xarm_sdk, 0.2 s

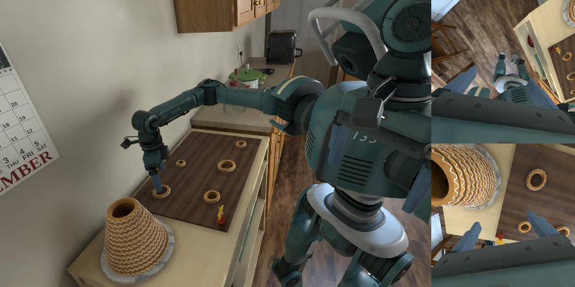R 490 -344 212, 0 0 -100, -33 -94 0, 100. L 245 154 470, 0 0 -100, 0 -100 0, 110. Base. Camera 552 310 715, -33 -78 -53, -90 43 -7
right.set_servo_cartesian([489.7, -343.8, 212.3, 179.8, 0.2, -19.6])
right.set_gripper_position(774)
left.set_servo_cartesian([244.7, 153.9, 470.4, 179.8, 0.0, 0.1])
left.set_gripper_position(850)
base.move(0.0, 0.0, 0.0)

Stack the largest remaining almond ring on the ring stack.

right.set_servo_cartesian([442.7, -368.7, 192.4, 179.7, 0.7, -17.5])
left.set_servo_cartesian([244.7, 153.7, 470.4, 179.9, -0.1, 0.1])
